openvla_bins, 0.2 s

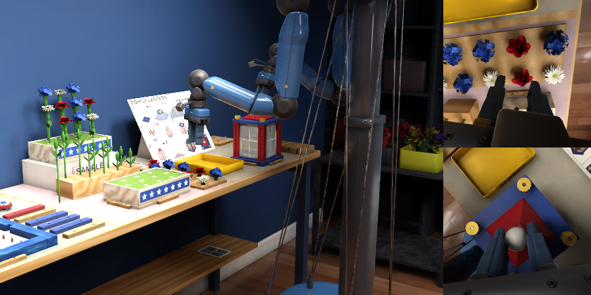R 153 -194 2519, -37 93 2, -42 -19 89, 28. L -96 -26 2208, -6 98 21, 60 21 -77, 33. Base. Camera 1425, 0 -98 -21

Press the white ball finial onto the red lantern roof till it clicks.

128 132 129 128 128 128 0 128 128 128 128 128 128 90 128 128 128
